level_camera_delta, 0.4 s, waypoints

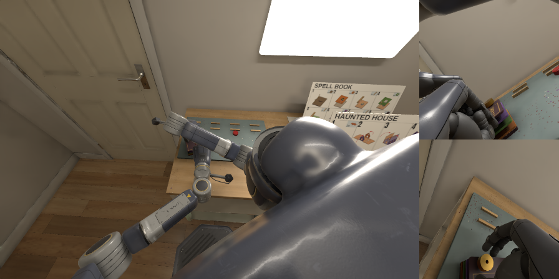R -104 558 458, 0 100 0, 25 0 97, 35, tips 15 22 124, 24 72 125, 6 72 125, -10 40 63, -22 40 55. L -17 575 390, -2 73 68, 2 68 -73, 0, tips 21 -44 80, 18 -46 124, 6 -43 74, -10 -40 66, -22 -39 60. Base. Head -41 52. Camera 627, 0 79 62, 100 0 0

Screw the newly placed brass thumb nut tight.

R500497499500498500501t500500500i500500500m500500500r500500503l500499504 L500499500499500499501t500500500i500498500m500500500r500500500l500500501 B500500500 E504500
